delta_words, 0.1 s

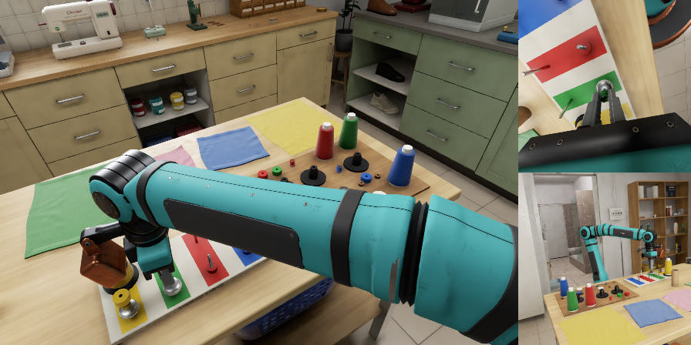R -202 510 339, 0 100 0, 35 0 -94, 15. Camera 579, -3 63 78, 100 6 0

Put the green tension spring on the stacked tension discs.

R down 7 away 1 close 6
